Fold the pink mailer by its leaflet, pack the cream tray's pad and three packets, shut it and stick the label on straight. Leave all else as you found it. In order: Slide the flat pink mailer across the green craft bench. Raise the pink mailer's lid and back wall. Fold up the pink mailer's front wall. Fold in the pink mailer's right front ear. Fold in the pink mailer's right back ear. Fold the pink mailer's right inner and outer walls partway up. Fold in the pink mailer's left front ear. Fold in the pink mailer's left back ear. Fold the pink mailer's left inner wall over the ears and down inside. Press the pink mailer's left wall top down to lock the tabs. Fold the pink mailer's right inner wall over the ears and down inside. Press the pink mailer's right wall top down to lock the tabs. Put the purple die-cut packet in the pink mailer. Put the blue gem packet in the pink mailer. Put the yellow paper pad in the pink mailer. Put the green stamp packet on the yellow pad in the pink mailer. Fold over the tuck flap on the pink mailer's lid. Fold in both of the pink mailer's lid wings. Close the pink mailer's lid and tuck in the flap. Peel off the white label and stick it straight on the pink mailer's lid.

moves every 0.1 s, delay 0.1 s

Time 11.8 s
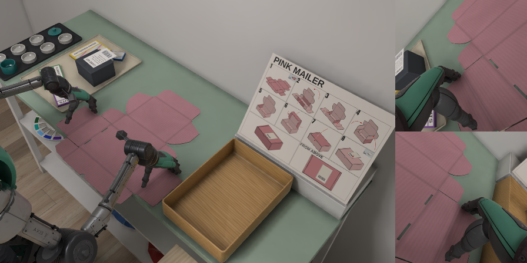C548 R466779449487598486569519570096t515488623i521606624m505607626r487607622l472604602e426728359 L390779518486598486431480431096t515512623i521394624m504394625r487393622l472396602e303725473

R481502483m500497500 L492501492
R485502486
R491502491
R496501496 Lm501500501
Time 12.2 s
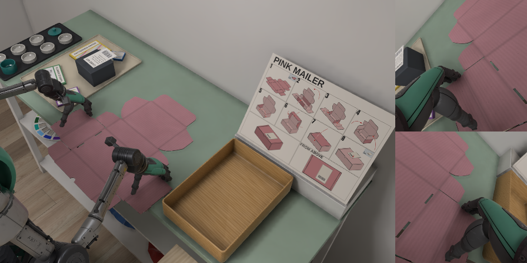C548 R459779442487598486569520569096t515488623i521606624m504606625r487607622l472604602e422729351 L387779515486598486431480431096t515512623i521394624m503395625r487393622l472396602e299725472

Rm499499501
R499501499
R500498500500500502500 L500498499m501499500
R506481506502501504500 L504485494500500500500
R515463514506502508500 L510472487501500499500
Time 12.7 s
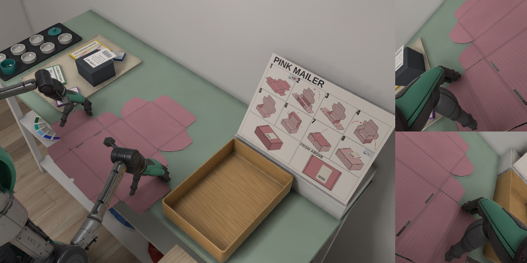C548 R459779442486598485569520569096t515488623i521606624m504606626r487607622l472604602e422729351 L387778515486598486431480431096t515512623i521394624m504395626r487393622l472396602e299725472

R523457522511504513500m500501499 L516473473503500497500
R527465525515506518500 L519485458503500496500
R527474526518508522500 L521496447504500496500
R526481523520509524500 L522500444505500495500
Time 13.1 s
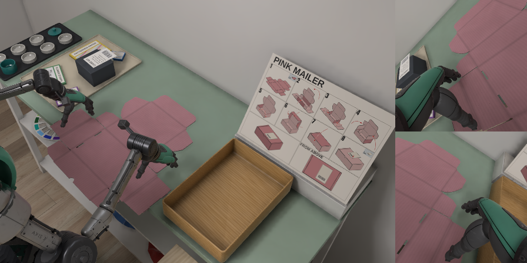C548 R466765450469595500569523569096t515488623i521606624m504606625r487607622l472604602e427727358 L393770505489599489430484430096t515512623i521394624m505394626r487393622l472396602e299727469

R523490519520509524500 L523502442505501495500
R520497515519509524500 L523502443505501495500
R517502512519510524500 L521504447504500496500
R516503511519511524500 L518507454503500496500m499500500
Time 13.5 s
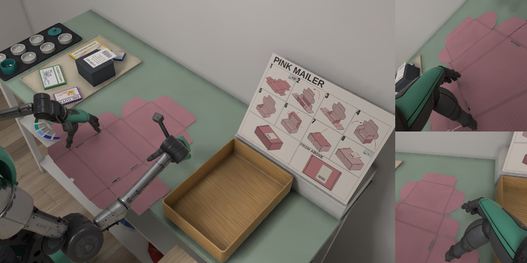C548 R475759461438571532568529568096t515488623i521606624m504606625r487607622l472604602e429725369 L403770479497600497429495430096t515512623i521394624m505394626r487393622l472396602e303733456

R515504511519511523500 L512513469502500497500
R514504511517510522500 L507519482502500498500
R508503507511506514500 L503524493
R503501503 L500524498501500499500
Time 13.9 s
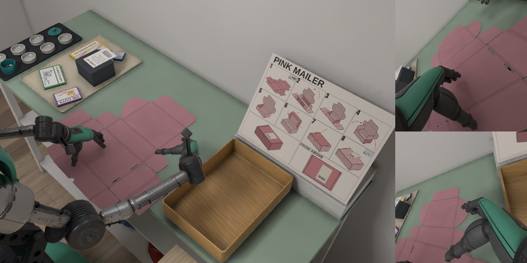C548 R480759466426537555566534566096t515488623i521606624m504606625r487607622l472604602e431723376 L408776468500600500429500429096t515512623i521394624m504394626r487393622l472396602e305734450

L498517499505500495500
R500500499500500500500 L497509498510500490500
L496505497513500487500e479498494
L496505497514500485500
